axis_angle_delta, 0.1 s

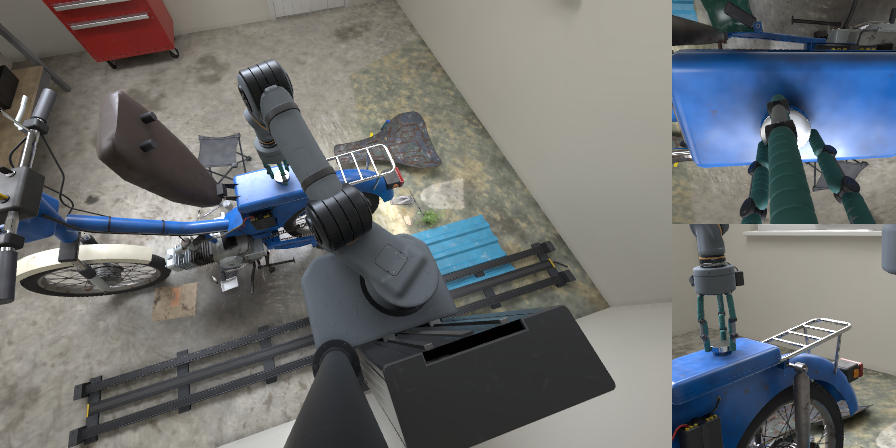R 600 199 26, 0 0 -100, -68 73 0, 58. Camera -4 152 852, 38 -11 -92, -28 -96 0

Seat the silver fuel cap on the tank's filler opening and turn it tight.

position: 0.0 0.0 -0.1; rotation: 0.44 0.26 -0.86 1.3; gripper: 4.6
